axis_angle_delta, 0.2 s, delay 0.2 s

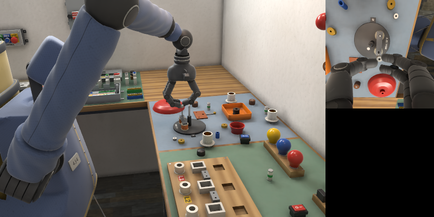R 546 161 86, -4 0 -100, -99 -14 4, 5, tips 0 -16 159, 15 13 161, -15 10 159. Base. Camera 508 -975 571, -3 92 -40, 100 1 -4

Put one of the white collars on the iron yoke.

position: 0.1 -0.2 -0.8; rotation: -0.93 -0.20 0.30 0.2; gripper: 0.0; thumb: 0.0 0.2 -0.1; index: 0.0 -0.3 -0.1; middle: 0.0 0.0 0.0
